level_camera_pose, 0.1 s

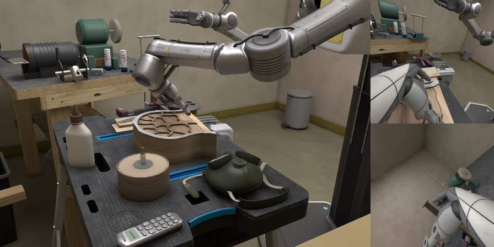R 1 54 1388, -50 -1 -86, -86 -11 50, 104, tips 9 -10 133, 25 112 135, 7 113 135, -11 113 131. L -8 339 1054, 62 76 19, 36 -6 -93, 73, tips 9 10 133, 16 -111 135, 7 -47 80, -11 -43 71. Camera 458, 0 36 93, 100 0 0
R500513597450499414414489550104t500500500i500500500m500500500r500500500 L498585514562576519536494407073t500500500i500500500m500500500r500500500

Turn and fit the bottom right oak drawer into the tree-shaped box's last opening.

L500576513562576519536494407073t499500500i500498500
